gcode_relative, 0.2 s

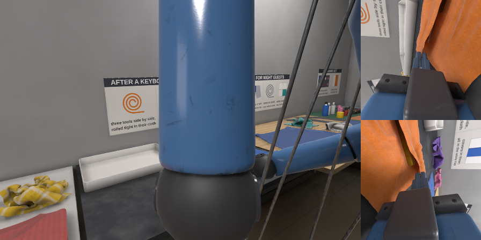R 430 -125 35, 93 0 -37, 37 0 93, 2. L 428 97 35, 93 0 -37, -37 0 -93, 3. Base. Camera -127 381 388, 84 -50 -20, -51 -86 -4

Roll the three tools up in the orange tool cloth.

T1 G91 G1 X0.2 Y0.0 Z-0.5 A0.0 B0.0 C0.0 S10.9
T2 G91 G1 X0.0 Y0.0 Z0.0 A0.0 B0.0 C0.0 S10.8
